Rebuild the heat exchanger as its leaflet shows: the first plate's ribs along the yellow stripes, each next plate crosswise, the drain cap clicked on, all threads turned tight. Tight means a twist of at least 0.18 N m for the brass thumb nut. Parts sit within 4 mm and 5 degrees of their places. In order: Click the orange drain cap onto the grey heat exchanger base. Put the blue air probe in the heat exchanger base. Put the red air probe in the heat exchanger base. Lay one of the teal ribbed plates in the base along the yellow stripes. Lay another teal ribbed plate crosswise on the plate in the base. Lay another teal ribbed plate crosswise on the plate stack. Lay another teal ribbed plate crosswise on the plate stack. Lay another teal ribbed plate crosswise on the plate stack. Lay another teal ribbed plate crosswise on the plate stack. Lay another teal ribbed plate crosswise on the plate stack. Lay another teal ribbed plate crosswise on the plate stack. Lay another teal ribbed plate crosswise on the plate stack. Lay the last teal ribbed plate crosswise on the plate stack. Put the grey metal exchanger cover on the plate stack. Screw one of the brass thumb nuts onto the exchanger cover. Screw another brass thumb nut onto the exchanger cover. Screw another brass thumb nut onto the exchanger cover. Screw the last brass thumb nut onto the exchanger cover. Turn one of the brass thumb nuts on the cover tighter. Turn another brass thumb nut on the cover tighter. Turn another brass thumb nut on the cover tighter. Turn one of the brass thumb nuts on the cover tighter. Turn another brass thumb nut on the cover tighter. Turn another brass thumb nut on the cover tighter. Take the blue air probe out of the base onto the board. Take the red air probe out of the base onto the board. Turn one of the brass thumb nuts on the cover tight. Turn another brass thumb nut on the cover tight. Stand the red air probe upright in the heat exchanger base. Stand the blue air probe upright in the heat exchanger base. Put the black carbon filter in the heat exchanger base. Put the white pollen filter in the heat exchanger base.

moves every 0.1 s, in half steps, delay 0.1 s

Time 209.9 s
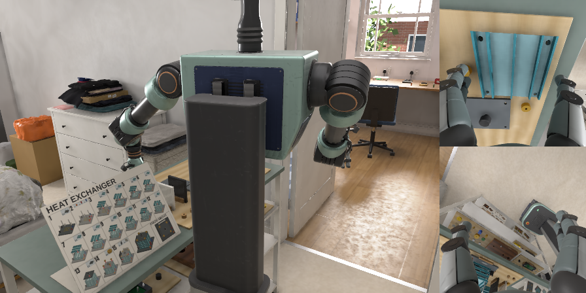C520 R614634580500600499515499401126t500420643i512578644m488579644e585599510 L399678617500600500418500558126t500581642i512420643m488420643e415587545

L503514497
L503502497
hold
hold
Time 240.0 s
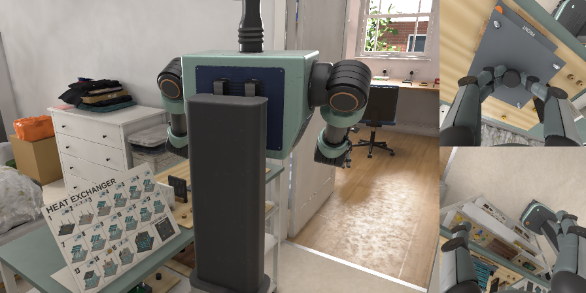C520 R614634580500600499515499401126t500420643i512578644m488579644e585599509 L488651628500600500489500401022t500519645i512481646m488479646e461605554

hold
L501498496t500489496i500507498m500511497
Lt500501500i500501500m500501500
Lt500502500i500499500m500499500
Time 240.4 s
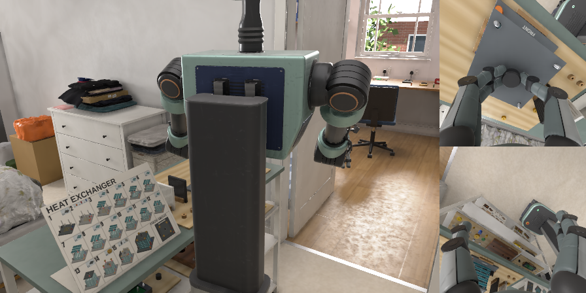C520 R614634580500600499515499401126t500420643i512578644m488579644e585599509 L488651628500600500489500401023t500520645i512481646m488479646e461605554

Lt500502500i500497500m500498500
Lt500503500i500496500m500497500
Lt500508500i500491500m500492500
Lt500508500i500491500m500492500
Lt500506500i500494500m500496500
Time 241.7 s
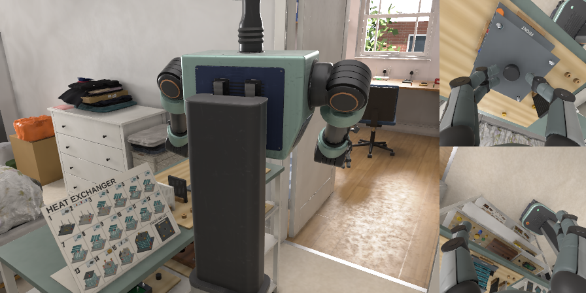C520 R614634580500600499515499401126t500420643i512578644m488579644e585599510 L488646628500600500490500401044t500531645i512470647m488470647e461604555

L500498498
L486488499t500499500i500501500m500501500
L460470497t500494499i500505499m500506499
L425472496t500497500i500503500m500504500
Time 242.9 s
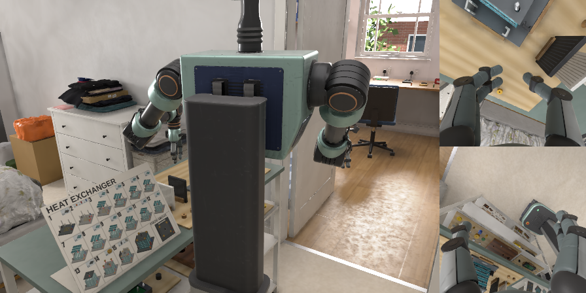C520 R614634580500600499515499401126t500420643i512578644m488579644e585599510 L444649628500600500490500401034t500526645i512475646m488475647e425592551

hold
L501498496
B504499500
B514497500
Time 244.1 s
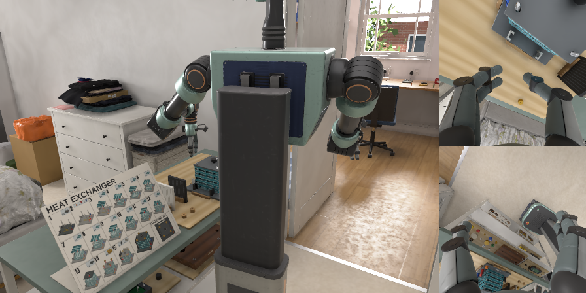C520 R631635603500600498515498401126t500420643i512578644m488579644e601599531 L461649652499600499489499401034t500526645i512475646m488475647e440592572

hold
hold
hold
hold
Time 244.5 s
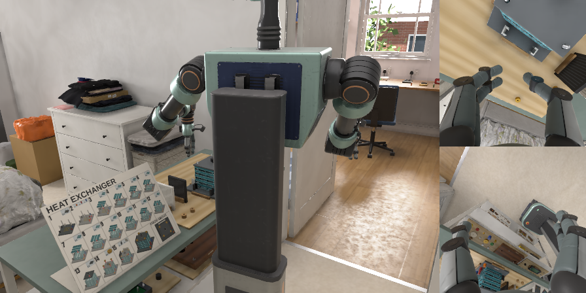C520 R628633600500600500515499401126t500420643i512578644m488579644e600599530 L458648648500600500490500401034t500526645i512475646m488475647e440592571

hold
hold
hold
hold
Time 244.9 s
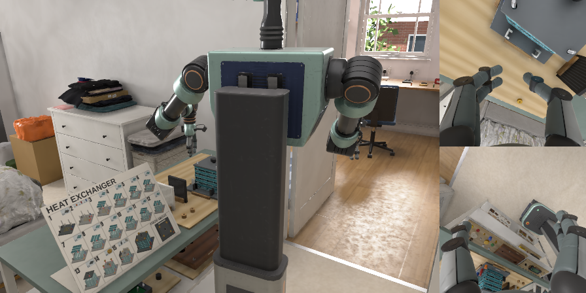C520 R630634601500600499515499401126t500420643i512578644m488579644e601599531 L460649650500600500489500401034t500526645i512475646m488475647e440592572

R501500496 L501500496
R504514501e503510503 L504512501e507516504
R504530501e503528503 L504528501e505532503
R502544498e502540502 L502542498e503544503
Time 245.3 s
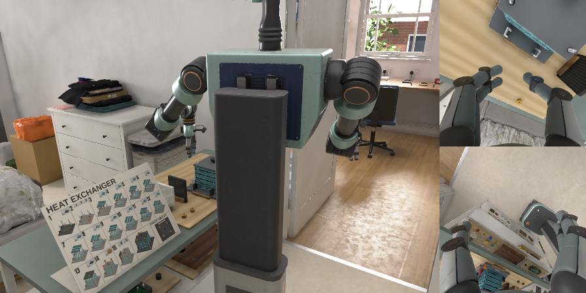C520 R630636601500600499515499401126t500420643i512578644m488579644e601600531 L459651650500600500490500401034t500526645i512475646m488475647e441593572

R501544496e502542500 L501544496e504544501
R499540494e502540500 L499540494e504544501
R499528496e501536504 L499528494e502538502
R501514496e503518505 L501510496e501522504
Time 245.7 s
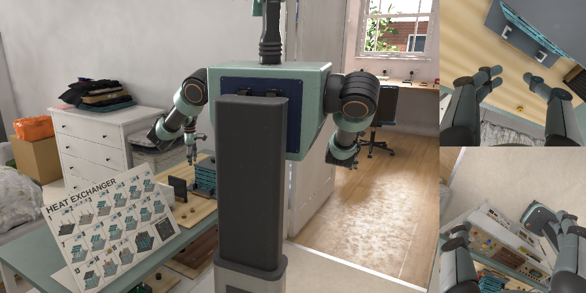C520 R630646601500600499515499401126t500420643i512578644m488579644e601609530 L460661649500600500490500401034t500526645i512475646m488475647e441602572

hold
hold
hold
hold
L467500493500488500500
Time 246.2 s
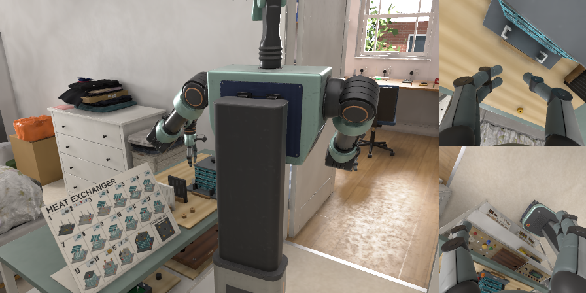C520 R630647601500600499515499401126t500420643i512578644m488579644e601612531 L460662650500600500490500401034t500526645i512475646m488475647e440605572

R500498498 L431504489500474500500
L399512486500460500500
L385520485500452500500
L379524483500446500500
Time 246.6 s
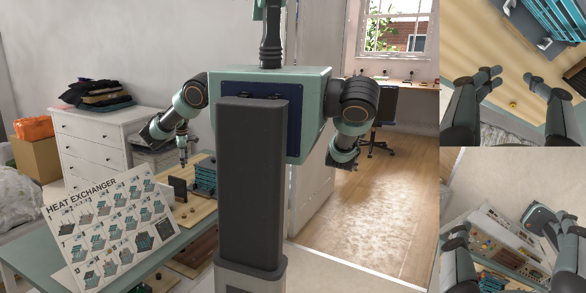C520 R630647601500600499515499401126t500420643i512578644m488579644e601612531 L446663648500600500507500400034t500526645i512475646m488475647e432599570

L381526484502444500500
L383526484502446500500
L389528484500450500500
L415534487500462500500
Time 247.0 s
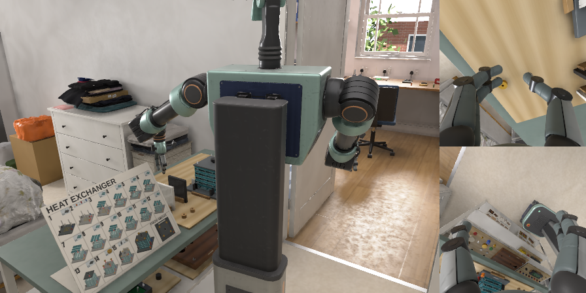C520 R630647601500600499515499401126t500420643i512578644m488579644e601612531 L420670645500600500547500412034t500526645i512475646m488475647e425592568

L449540491502476500500
L479526495502488502500
hold
L503496497
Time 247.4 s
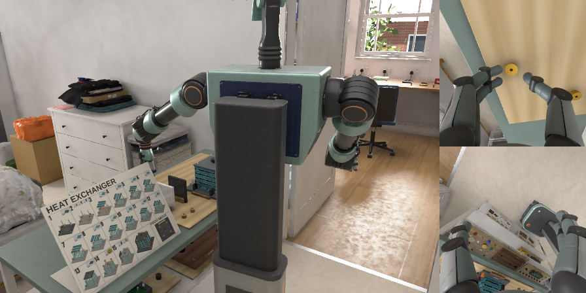C520 R630647601500600499515499401126t500420643i512578644m488579644e601612531 L406677644501600500564500423034t500526645i512475646m488475647e429594571

hold
hold
hold
hold
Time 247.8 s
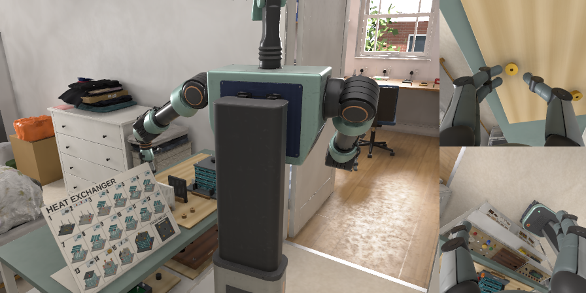C520 R630647601500600499515499401126t500420643i512578644m488579644e601612531 L406677644500600500564500423034t500526645i512475646m488475647e428594571

hold
L503496497
L503496497
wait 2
L502512498
L502526498
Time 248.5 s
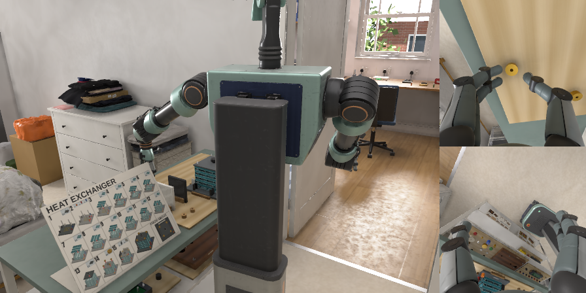C520 R630647601500600499515499401126t500420643i512578644m488579644e601612531 L407677644500600500564500423034t500526645i512475646m488475647e428594571

L502530498
L503524497500500500500
L503512497
hold
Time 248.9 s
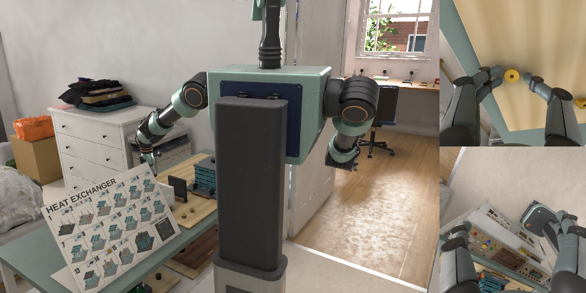C520 R630647601500600499515499401126t500420643i512578644m488579644e601612531 L407683644500600500564500423034t500526645i512475646m488475647e433596574

hold
hold
L501498496t500496500i500504500m500504500
Lt500490500i500505500m500505500
Lt500495500m500505500
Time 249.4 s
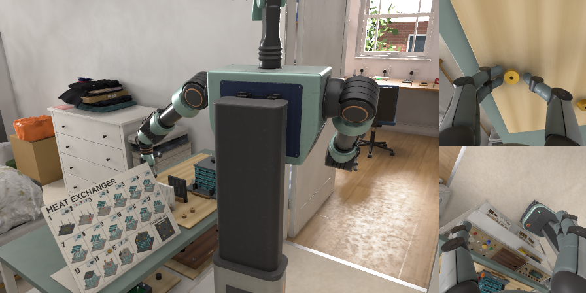C520 R630647601500600499515499401126t500420643i512578644m488579644e601612531 L407684644500600500564500423033t500526645i512475647m488476647e434596575

Lt500495500i500505500m500506500
Lt500497500i500505500m500506500
Li500505500m500506500
Lt500499500i500501500m500502499
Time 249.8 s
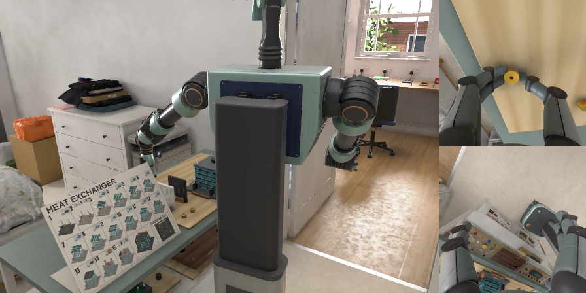C520 R630647601500600499515499401126t500420643i512578644m488579644e601612531 L407684645500600500564500423021t500518645i512482647m488478647e434596575

Lt500496498i500502499m500504498
L505494495t500494497i500504498m500505498
L516472501t500494498
L532450511i500505499
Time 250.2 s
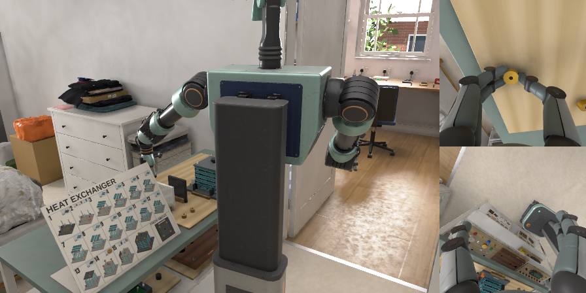C520 R630647601500600499515499401126t500420643i512578644m488579644e601612531 L407684644500600500564500423018t500516645i512483646m488481646e434596574

L563446522
L592454530m500504499
L604460537
L604462539
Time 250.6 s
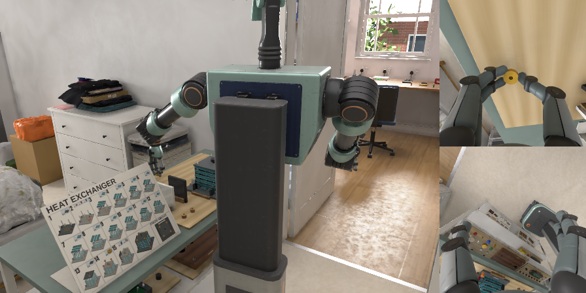C520 R630647601500600499515499401126t500420643i512578644m488579644e601612531 L420674649500600500564500423017t500516645i512483647m488481646e432596573

L591466534
L574472527
L544482514
hold
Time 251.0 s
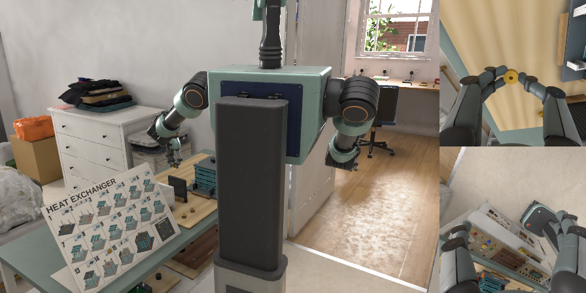C520 R630647601500600499515499401126t500420643i512578644m488579644e601612531 L440668658500600500564500423017t500516645i512483647m488481646e441600578

L501496494
hold
hold
L500496498
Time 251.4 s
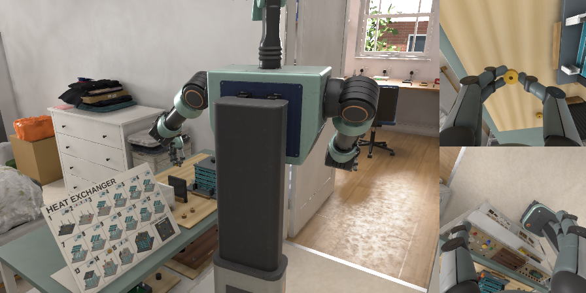C520 R630647601500600499515499401126t500420643i512578644m488579644e601612531 L441667658500600500564500423017t500516645i512483647m488481646e442600578

R503488497e502488502 L500486498e507490506
R501472496e502470502 L501470496e505474505
R501456496e502456502 L501454496e505460505
R501450496e501452504 L501450494e505456505
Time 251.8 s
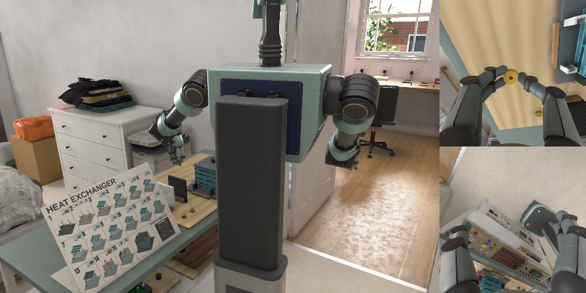C520 R630644601500600499515499401126t500420643i512578644m488579644e601609531 L441664658500600500564500423017t500516645i512483647m488481646e442598578

R501452496e502452502 L501450496e505456505
R500462498e502458502 L501462496e507460506
R500480498e502474502 L501478496e507476506
hold
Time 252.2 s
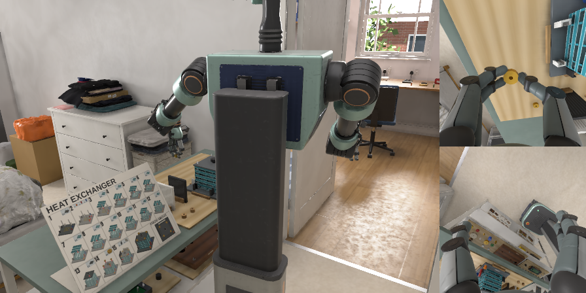C520 R630634601500600499515499401126t500420643i512578644m488579644e601599531 L441654658500600500564500423017t500516645i512483647m488481646e442588578

L500496498500500500500
hold
hold
Li500505498
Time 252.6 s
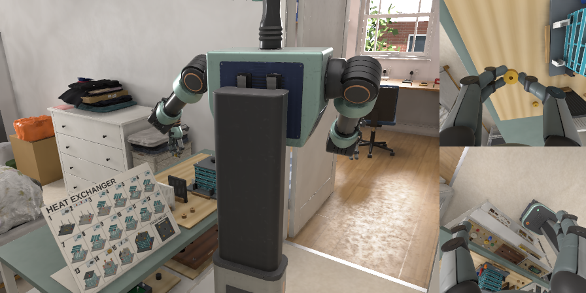C520 R630634601500600499515499401126t500420643i512578644m488579644e601599531 L441654658500600500564500423017t500516645i512483647m488481646e442587578

B502495504
B507485515
B513471529
L511494496t500496499i500504499m500502500 B519459540
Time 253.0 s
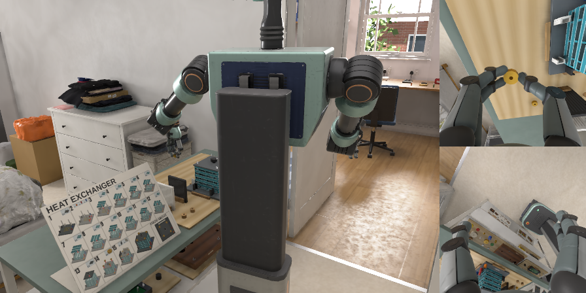C520 R629634604501600499518499402126t500420643i512578644m488579644e603599532 L439654655501600500567499425017t500516645i512484646m488481646e443587577

Lt500497499i500503499m500501500 B523451547
B526446553
B526447553
B523452549
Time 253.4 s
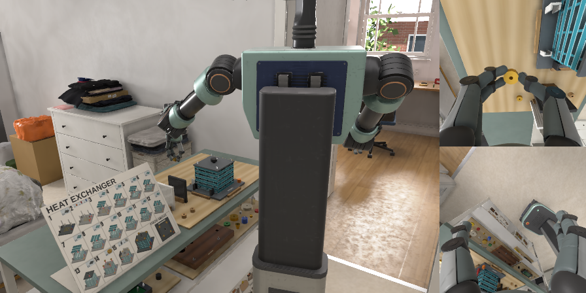C520 R638634618500600499532499405126t500420643i512578644m488579644e619599542 L442653641500600500577500436017t500517645i512483646m488481647e454588564

B520458544
B515468534
B509480520
hold
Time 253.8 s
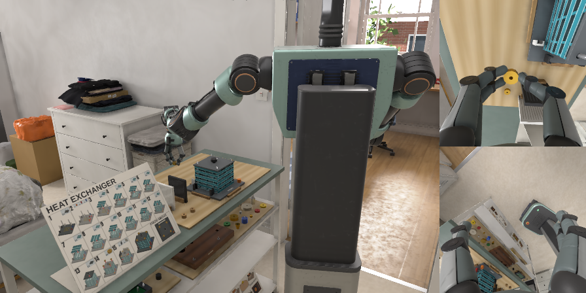C520 R639634630500600499543499410126t500420643i512578644m488579644e631599554 L443654630500600500584500445017t500517645i512483646m488481647e465587554

hold
hold
hold
hold
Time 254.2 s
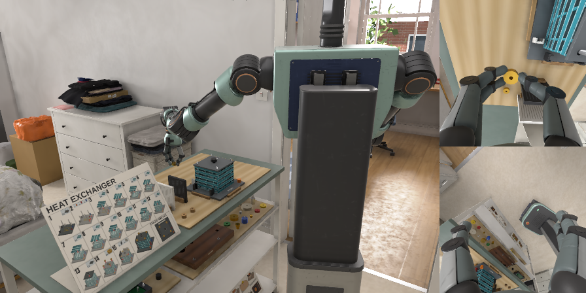C520 R638634630500600499543499410126t500420643i512578644m488579644e632599555 L442654629500600500584500446017t500517645i512483646m488481647e466587553

hold
hold
hold
hold
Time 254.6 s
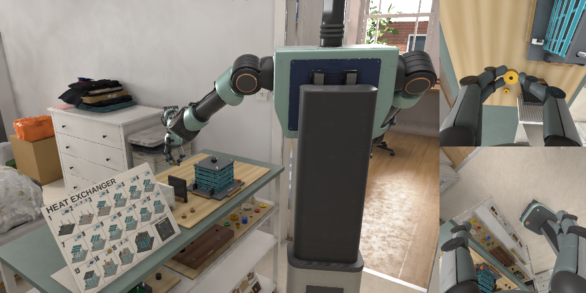C520 R640634631500600499543499410126t500420643i512578644m488579644e632599555 L443654630500600500584500446017t500517645i512483646m488481647e466587553

hold
L519474498500486500500
L545452500500468500500
L576456498500448500500
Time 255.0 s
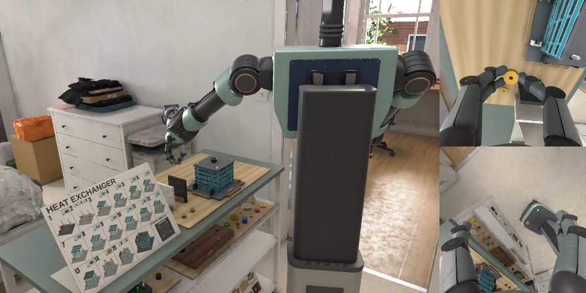C520 R639634631500600499543499410126t500420643i512578644m488579644e632599555 L445651630500600500588500452017t500517645i512483646m488481647e466587553

L600470500500432500500
L613478500500422500500
R502498498 L610480502500418500500t500495498i500505498m500502499
L608480501500416500500m500503499
